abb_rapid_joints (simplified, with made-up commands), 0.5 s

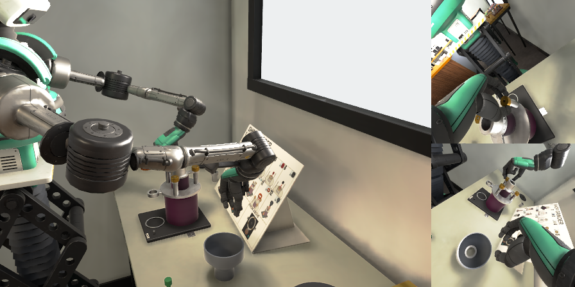R joints 63 57 -72 74 114 -72 -83, 483 -289 195, 0 0 -100, 1 100 0, 30, tips 14 24 124, 24 69 125, 6 69 126, -10 40 66, -22 39 59. L joints 70 18 -83 72 101 -105 -123, 395 50 196, 0 0 -100, 100 0 0, 20, tips 15 -27 125, 24 -62 125, 6 -63 125, -10 -43 56, -22 -42 51. Torso joints 371. Base. Camera 172 -972 651, 34 87 -35, 93 -37 -2
T_ROB_R: MoveAbsJ [62.7,57.3,-72.1,74.3,114.3,-72.1,-83.3], v10, fine, tool0;
T_ROB_R: g_MoveTo 29.8;
T_ROB_R: Set_thumb [14.5,24.3,124.0];
T_ROB_R: Set_index [23.7,69.2,125.0];
T_ROB_R: Set_middle [6.0,68.9,125.6];
T_ROB_R: Set_ring [-9.7,40.1,65.9];
T_ROB_R: Set_little [-21.5,39.0,59.3];
T_ROB_L: MoveAbsJ [70.3,17.8,-83.4,71.9,101.5,-105.3,-123.3], v10, fine, tool0;
T_ROB_L: g_MoveTo 20.1;
T_ROB_L: Set_thumb [14.7,-27.3,124.9];
T_ROB_L: Set_index [23.8,-62.2,125.5];
T_ROB_L: Set_middle [6.3,-62.7,125.3];
T_ROB_L: Set_ring [-10.0,-43.2,55.7];
T_ROB_L: Set_little [-21.6,-41.9,50.6];
Set_torso [371.0];
Set_base [0.0,0.0,0.0];

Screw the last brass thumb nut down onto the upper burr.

T_ROB_R: MoveAbsJ [62.7,57.5,-72.0,74.5,114.4,-72.2,-83.3], v10, fine, tool0;
T_ROB_R: g_MoveTo 30.0;
T_ROB_R: Set_thumb [14.1,24.2,124.0];
T_ROB_R: Set_index [23.6,68.6,124.9];
T_ROB_R: Set_middle [5.9,68.9,125.6];
T_ROB_R: Set_ring [-9.7,40.2,65.6];
T_ROB_R: Set_little [-21.4,39.0,59.3];
T_ROB_L: MoveAbsJ [68.6,24.5,-81.9,80.2,104.3,-98.9,-110.8], v80, fine, tool0;
T_ROB_L: g_MoveTo 27.8;
T_ROB_L: Set_thumb [14.7,-23.9,124.9];
T_ROB_L: Set_index [23.8,-66.4,125.5];
T_ROB_L: Set_middle [6.3,-67.4,125.3];
T_ROB_L: Set_ring [-10.1,-42.8,55.8];
T_ROB_L: Set_little [-21.1,-41.5,51.1];
